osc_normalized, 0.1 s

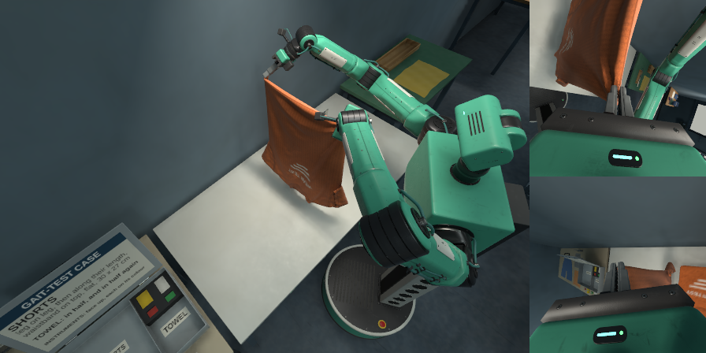R 759 -373 1504, 69 30 -66, -18 -81 -55, 3. L 422 -146 1515, 9 -69 -72, -25 -71 66, 4. Base. Camera 465 604 2240, 18 -54 -82, -96 -27 -4

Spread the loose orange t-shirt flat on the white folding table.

[0.019, 0.003, -0.058, 0.006, 0.010, -0.032, 0.91, 0.022, 0.003, -0.059, 0.009, -0.012, -0.020, 1.00, 0.000, 0.000, 0.000]
